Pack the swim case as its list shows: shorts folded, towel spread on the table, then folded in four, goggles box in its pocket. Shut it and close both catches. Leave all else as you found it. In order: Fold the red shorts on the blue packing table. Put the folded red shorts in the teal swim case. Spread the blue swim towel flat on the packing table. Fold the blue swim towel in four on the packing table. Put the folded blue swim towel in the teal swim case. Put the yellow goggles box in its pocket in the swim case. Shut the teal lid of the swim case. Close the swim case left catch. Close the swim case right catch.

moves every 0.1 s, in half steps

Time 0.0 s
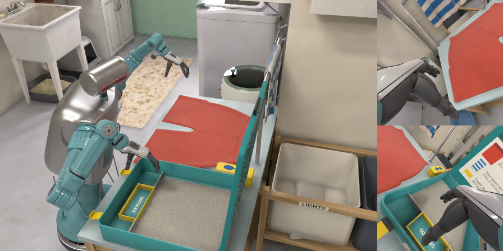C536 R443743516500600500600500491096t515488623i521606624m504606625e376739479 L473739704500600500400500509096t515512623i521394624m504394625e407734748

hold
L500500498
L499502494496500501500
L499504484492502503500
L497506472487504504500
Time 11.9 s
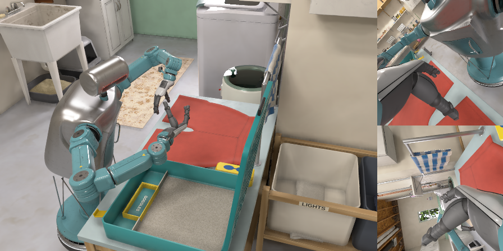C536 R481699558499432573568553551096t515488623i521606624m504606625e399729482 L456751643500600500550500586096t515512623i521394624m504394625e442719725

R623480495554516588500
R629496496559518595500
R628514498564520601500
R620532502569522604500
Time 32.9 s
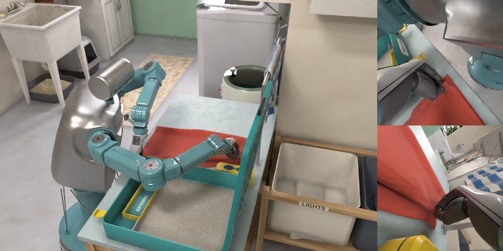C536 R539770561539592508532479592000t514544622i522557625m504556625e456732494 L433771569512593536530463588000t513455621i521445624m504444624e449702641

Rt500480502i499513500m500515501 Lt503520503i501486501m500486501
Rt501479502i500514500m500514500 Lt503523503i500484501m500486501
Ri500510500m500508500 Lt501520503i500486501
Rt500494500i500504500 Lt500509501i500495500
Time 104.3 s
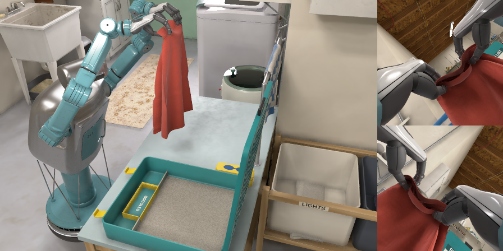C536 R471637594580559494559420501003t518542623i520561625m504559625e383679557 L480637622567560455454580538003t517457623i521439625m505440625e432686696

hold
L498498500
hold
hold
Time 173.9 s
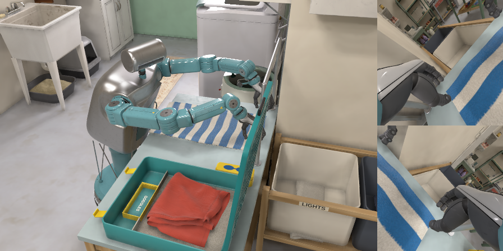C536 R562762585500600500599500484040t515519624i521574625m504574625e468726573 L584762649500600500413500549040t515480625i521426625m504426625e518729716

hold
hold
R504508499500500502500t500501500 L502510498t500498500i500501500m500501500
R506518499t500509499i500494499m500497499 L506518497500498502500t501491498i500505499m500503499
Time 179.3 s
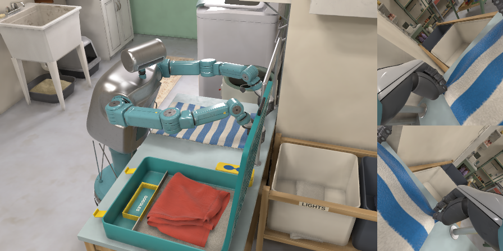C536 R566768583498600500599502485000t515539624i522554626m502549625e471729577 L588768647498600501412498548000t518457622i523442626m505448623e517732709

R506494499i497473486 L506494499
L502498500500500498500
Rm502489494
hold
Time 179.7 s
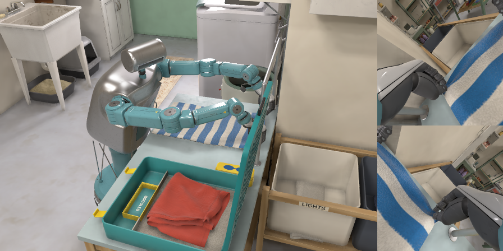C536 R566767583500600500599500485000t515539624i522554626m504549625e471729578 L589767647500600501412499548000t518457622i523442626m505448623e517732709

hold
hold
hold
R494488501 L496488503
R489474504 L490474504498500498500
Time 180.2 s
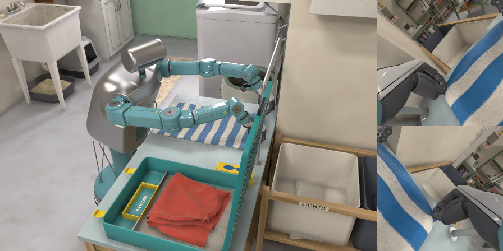C536 R566767583499600500599501485000t517539624i522554626m508550625e471729577 L588767647499600501412499548000t518457622i523442626m505448623e517731709

R483460505499502496500 L483460507
R479456506 L479456508498502498500
R473454509499500496500 L473454509499502496500
R469452511499500496500 L469454511497500496500
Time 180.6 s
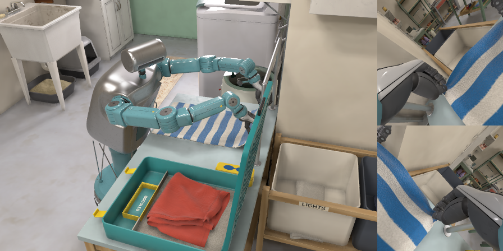C536 R562758585502600500599498484000t517539624i522554626m508550625e467725572 L584758648502600499413502549000t518457622i523442626m505448623e518728716

R464456512499500496500e472474468 L464456514497500496500
R462458513499498496500e470474469 L462458515497502496500
R456462516499496496500 L458460515497504496500e498480545
R454466516499498494500 L454466516497504496500
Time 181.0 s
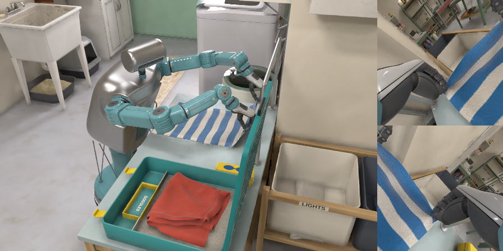C536 R554749588506600499599494485000t517539624i522554626m508550625e461720565 L576749651505600497413506550000t518457622i523442626m505448623e518725725

R454470516499498494500 L454470518497502496500
R456476516499498496500 L456476518497502496500
R462480515500498498500 L462480515
R468484512502498498500 L468484512500502498500
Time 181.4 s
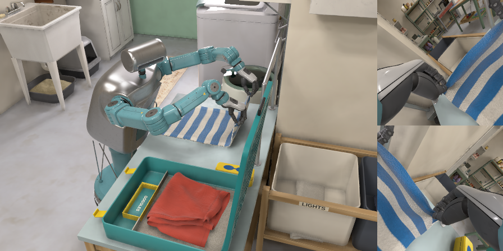C536 R545743591510600498599490487000t517539624i522554626m508550625e455718559 L567743655508600495414510551000t518457622i523442626m505448623e517723733

R481492505 L481492507
hold
hold
L500500500
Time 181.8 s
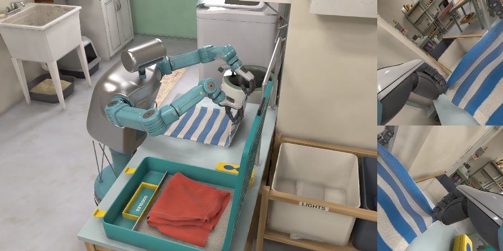C536 R542742592510599499599490487000t517539624i522554626m508550625e454717558 L565742656509600495415510551000t519457622i523442626m505448623e517723735

hold
hold
hold
B496500500
B487500500
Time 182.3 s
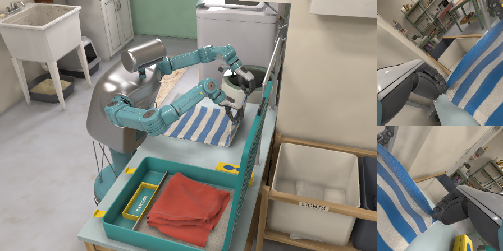C536 R542742592510600499599490487000t517539624i522554626m508550625e453717558 L564742656508600495415510551000t518457622i523442626m505448623e517723735

B475501500
B463501500
B452501500
B445502500
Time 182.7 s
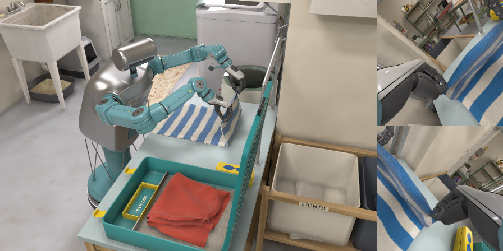C536 R528742597510600499599490487000t517539624i522554626m508550625e439717564 L550742661508600495415510551000t518457622i523442626m505448623e502723740

B440502500
R500500502 B439502500
B440501500
B445501500
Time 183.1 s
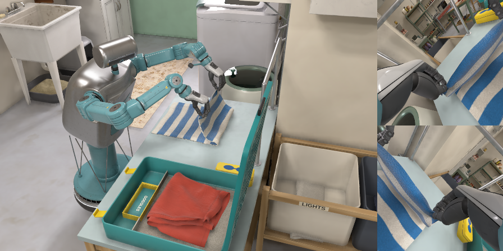C536 R502742607510599499599490487000t517539624i522554626m508550625e414717573 L525742671509600495415510551000t518457622i523442626m505448623e477723750

B452501501
B462501500
B474501500
B486501500
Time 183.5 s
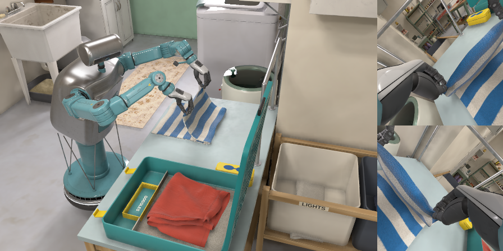C536 R485742614510599499599490487000t517539624i522554626m508550625e397717579 L508742677509599495415510551000t518457622i523442626m505448623e461723756

hold
hold
hold
hold
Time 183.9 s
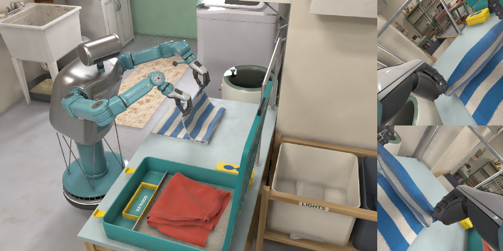C536 R485742614510599499599490487000t517539624i522554626m508550625e396717580 L507742677509600495415510551000t518457622i523442626m505448623e460723757

hold
hold
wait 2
R490506504500500498500 L490506504500500498500
R479514506499498496500 L479514506497502496500
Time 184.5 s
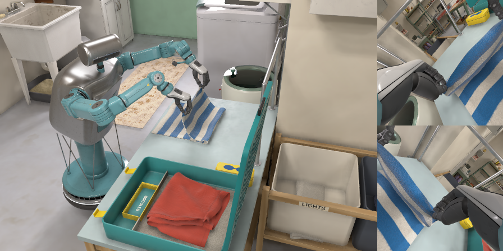C536 R484742614511599499599489488000t517539624i522554626m508550625e396718579 L507742678509599495415510551000t518457622i523442626m505448623e460723758

R471520507499498496500 L469520509497502496500
R465522510499498494500 L465522510497502496500i496525488
R461526511499498494500 L462526513497502494500
R459530511499498494500 L460530513495502495500
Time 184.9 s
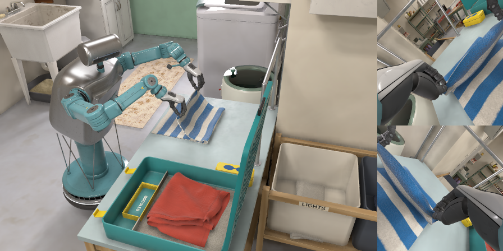C536 R477747616515599498598485489000t517539624i522554626m508550625e391721574 L500747680513599493416515552000t519456622i523442626m505448623e459727764

R458532513501498494500 L456532514495502495500
R456534514501498492500 L454534514495502495500
R454536514499498492500 L454536514497502492500
R454538514499498492500e470514479 L454538516497502492500e490516534
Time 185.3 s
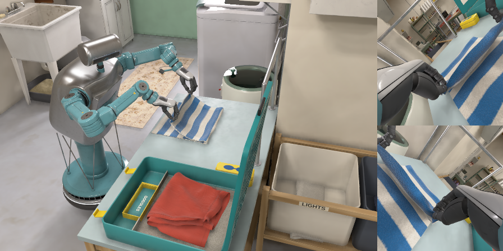C536 R468754619521598498597479491000t517539624i522554626m508550625e385725569 L490754683518598489418521553000t519456622i523442626m505448623e457732772

R456538514499498492500 L454538516495502495500e489518530
R456538514499498492500 L456538516495502495500e489518528
R458536513499500492500 L460536513495500495500
R462536513501500494500 L462536513497500494500
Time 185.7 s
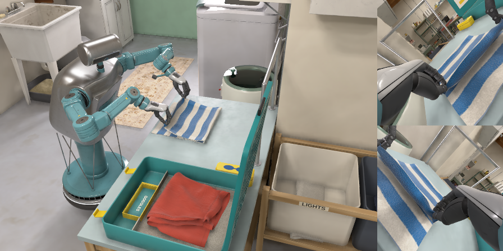C536 R459762622527596497596473492000t517539624i522554626m508550625e379729565 L481762686522596485419527552000t519456622i523442626m505448623e455736778

R466534512501500494500 L466534512497500494500
R468532512499500494500 L468532512497500494500
R473526509 L473528511497500496500
R479520508499500496500 L479522508497500496500
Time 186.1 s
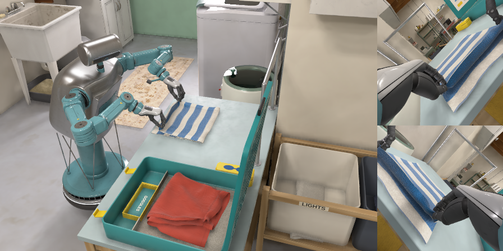C536 R453769624531595497595469492000t517539624i522554626m508550625e377733564 L474769688526595483420531552000t518456622i523441626m505448623e454740781

R489512504 L489512504
hold
hold
hold
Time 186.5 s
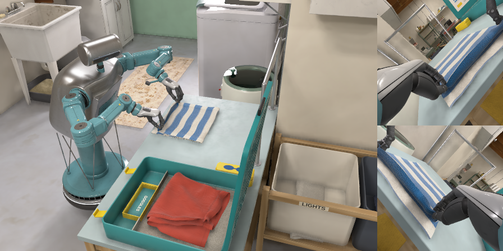C536 R451770625532595497594468492000t517539624i522554626m508550625e376734564 L473770688527595482420532551000t518456622i523441626m505448623e453741782

R500500500
hold
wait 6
R498500500t503532484i496476488m497490494 L498500502t501475488i496523490m500506497
R494500501t501520492i498486493m497495496 L494500503t499488496i497514495m499501499
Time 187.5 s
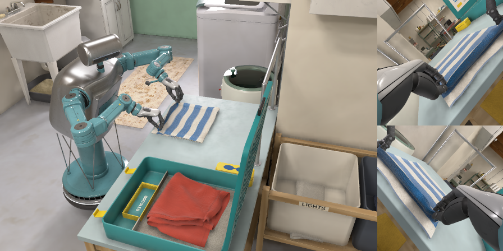C536 R451770625532595497594468492000t516539624i523554626m504549625e376734564 L473770689527595482420532551000t519456622i525442626m505448624e453741782

R492500503500500502500t499500499i499502498m498508500 L494500503502500502500t497505501i497501498m499493501
R494500503t499499500i498501499m501506500 L494500503t496508502i497500499m499494501
R494498503500500502500t498492501i498506499m501511501 L494498501502502502500t497516502i498494499m500489501
R494498501500500502500t498494501i498503499m501507500 L494498501t498511502i499497500m500495501
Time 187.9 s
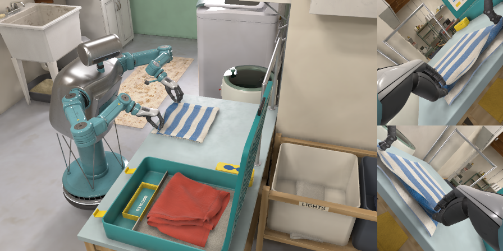C536 R449770626531595498595469492007t515536624i521558625m504558625e376734564 L471770689526595484421531552013t515467624i521439625m504439625e453741782

R494498501498500502500t499490500i499508499m500508500 L494498503500500502500t499510500i499492500m500493500
R496498501499500504500t500497500i500502500m500501500 L494496503501500504500t500502500i500498500m500498500
R496492503501498506500t500494500i501506501m500505501 L496490501503502504500t501506500i500493500m500493500
R494484501501496506500t501498500i501503501m500503500 L496484501505504505500t501502500i501498500m500498500
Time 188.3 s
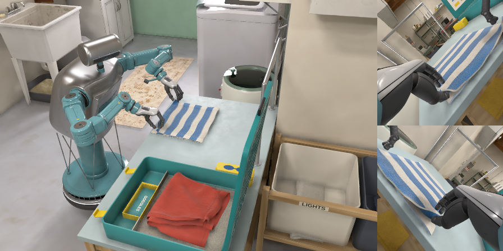C536 R448769626528596498596472492019t515530624i521564625m504564625e376733564 L470769689524596485420528554026t515473624i521433625m504433625e453740782

R494474501501496508500t500492500i500508500m500508500 L494476501505504507500t500507500i500493500m500493500
R494468503501496508500t500498500i500501500m500502500 L494468503503504508500t500502500i500498500m500498500
R496466503499494508500t500494500i500506500m500506500e498474502 L496466501503506506500t500507500i500493500m500493500
R498468500499494508500t500498500i500502500m500502500e496472503 L498468500505506505500t500502500i500498500m500498500e500472498
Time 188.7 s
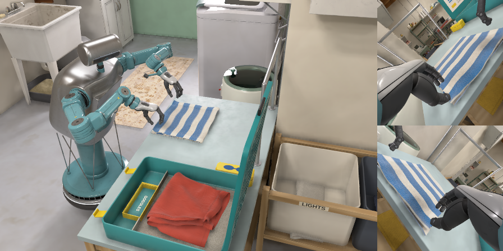C536 R447762626522597499597478496030t515525624i521569625m504569625e375728564 L469762690518597487421523557036t515478624i521428625m504428625e453736782

R502470500500490510500t500493500i500507500m500507500 L500470500508510509500t500507500i500493500m500493500
R504472499500484512500t500498500i500501500m500501500 L504472499510516510500t500502500i500498500m500498500
R506476499498480514500t500494500i500506500m500506500 L506474497510520510500t500507500i500493500m500493500
R508476497498478514500t500492500i500507500m500507500 L508476497510522510500
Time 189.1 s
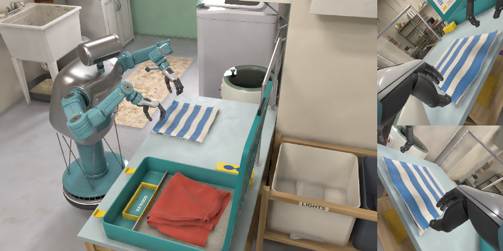C536 R448757626513599500599487508040t515520624i521574626m504574625e375724564 L469757690510599492427513567047t515484624i521422625m504422625e453731781

R508476499498478514500 L510476496508522511500
R510478498500480512500 L510478496508520509500
R506486499501488508500i500502500 L506488497505512505500
hold
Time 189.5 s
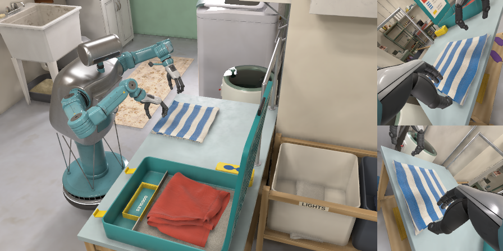C536 R449753626505600502598494519052t515513624i521580625m504580625e376723565 L471753689504600496435506576052t515487624i521420625m504419625e454729780

R500500500
hold
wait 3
R502502498 L502500502
R502502498498500500500
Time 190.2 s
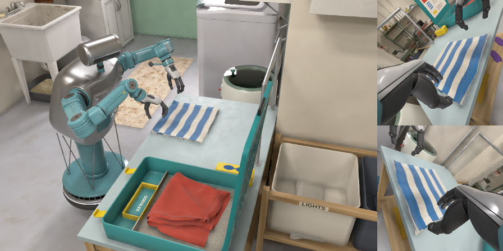C536 R449753625505600501598494519052t515513624i521580625m504580625e376723565 L471753689504600496435506576052t515487624i521420625m504419625e454729780

hold
hold
B501499501
B508496507
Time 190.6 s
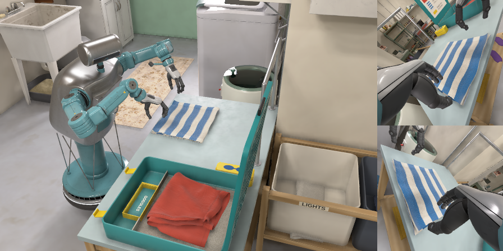C536 R449753625505600501598495519052t515513624i521580625m504580625e377723565 L471753690504600496435506576052t515487624i521420625m504419625e454729780

B520489517
B534481528
B543476535
B546475538
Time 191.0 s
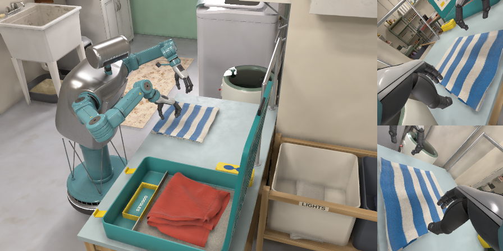C536 R468754623505600501596495528052t515513624i521580625m504580625e398723558 L484753689504600496428506569052t515487624i521420625m504419625e458729778

L500500500 B543477537
B536480531
B524486521
B510494509
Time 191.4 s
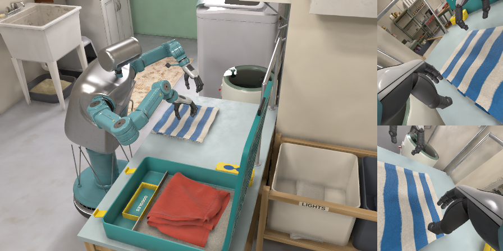C536 R485754623505600502593495536052t515513624i521580625m504580625e424723552 L496754690504600497423505563052t515487624i521420625m504419625e463729776

hold
hold
hold
hold
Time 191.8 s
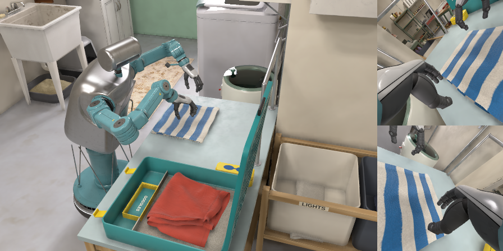C536 R485753624505600502593495536052t515513624i521580625m504580625e424723552 L495753690504600496423506563052t515487624i521420625m504419625e462729776

hold
hold
Re496492499
Re490476500
Re484460501
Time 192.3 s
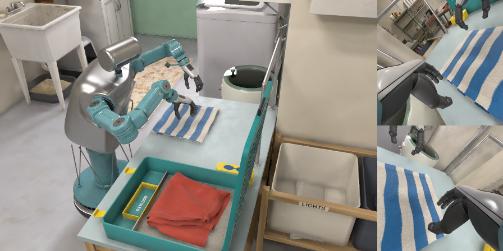C536 R485753624505600502593495536052t515513624i521580625m504580625e423721552 L495753690504600496423506563052t515487624i521420625m504419625e463729776

Re482456503 Le500500500
R500500500e483458505
Re483458507
Re483458509
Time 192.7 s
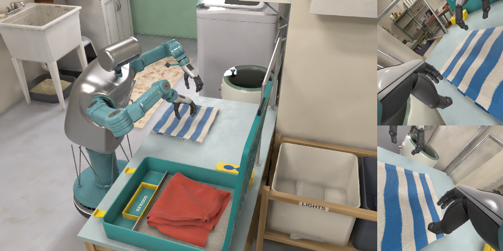C536 R485753624505600502593495536052t515513624i521580625m504580625e419712553 L495753690505600496423506563052t515487624i521420625m504419625e463729776

hold
hold
hold
hold
hold
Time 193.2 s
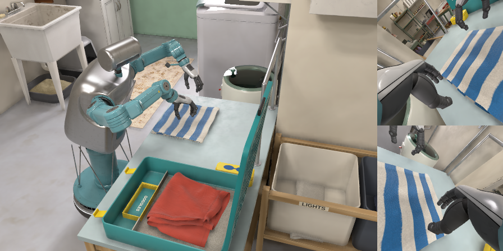C536 R485753624505600502593495536052t515513624i521580625m504580625e418709553 L495753690504600496423506563052t515487624i521420625m504419625e463729776

R509500505500496500500t500501500i500499500m500499500 L496502501500506500500t500499500i500501500m500501500
R520500511500490500500e512494510 L492504499500514500500
R527500516498486502500 L488506500498518500500
R530500519498484502500 L486506500498522500500
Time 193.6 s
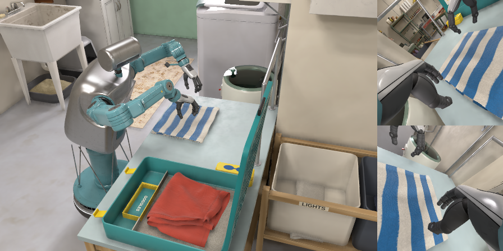C536 R488753626504600501591495541051t515514624i521579625m504579625e421708556 L494754690504600496428506569051t515486624i521420625m504420625e462730778

R530500523500482500500 L482506501500524500500
R535500526500480500500 L482508501500526500500
R538500530498480502500 L480508499498528500500
R538502534498478502500 L480508499498530500500
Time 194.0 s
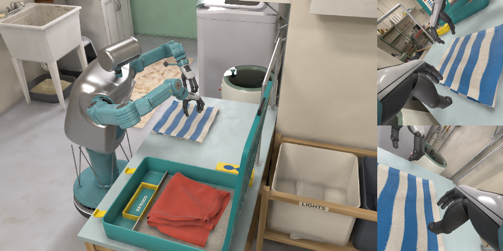C536 R495753631503600501584497554050t515514624i521579625m504579625e428709561 L490756690503600494443506582051t515486624i521420625m504420625e460733780

R539502538500478500500 L480508499498532500500
R539502538500476500500 L478510500498534500500
R540502542498476502500 L478510502498534498500
R540502544498476502500 L478510502498534500500
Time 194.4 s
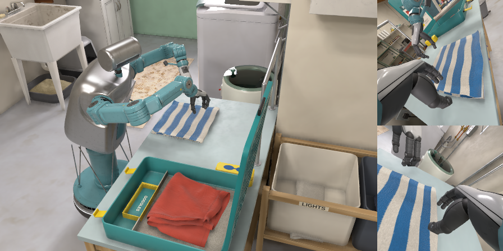C536 R503754639501600501574499568050t515514624i521579625m504579625e437711569 L485757690502600492464508593051t515486624i521420625m504420625e459736782

R536502546498476500500e543512551 L476510500498534500500
R536502546498474500500e540510554 L476510500498536500500e498504500
R535504549498474502500e541514560 L478510500500534500500e500506500
R533506551498476502500e540516564 L478510500500534500500e503510495
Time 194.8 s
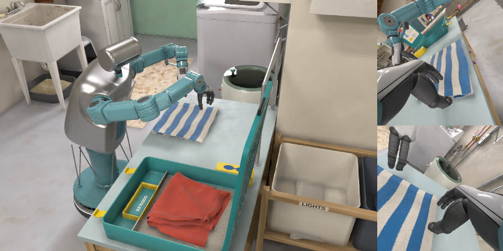C536 R511754649500600500560501580050t515514624i521579625m504579625e446714581 L480759690500600491489509599051t515486624i521420625m504420625e458738783

R529514552496478501500 L478510500498532500500
R527518552496478501500 L480508501498532500500
R527520550496480501500 L482508501500530500500
R525522549496482503500 L482508499500528500500
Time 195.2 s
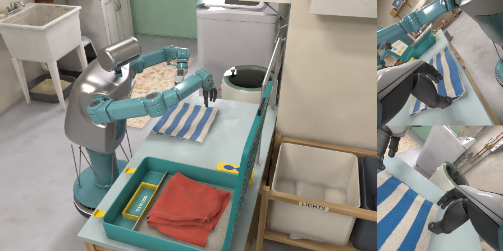C536 R517758660498600497546504589050t515514624i521579625m504579625e454719596 L475761690498600491512510599051t515486624i521420625m504420625e459741781

R520520547496482501500 L484508499498524500500
R518520544496484501500 L484506501498522500500
R515518538496486501500 L486506500500520500500
R514516532498488500500 L490506500500516500500
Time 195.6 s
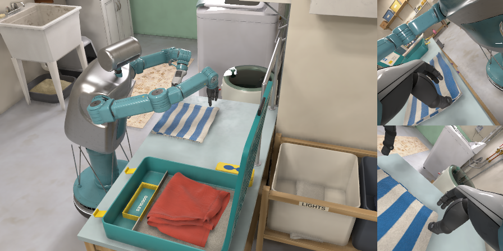C536 R521762669498600494535507593050t515514624i521579625m504579625e457723612 L472763690497599490528510595051t515486624i521420625m504420625e461743780

R507510519 L494502499500510500500
L498500500
L500500500500500500500
L500500500
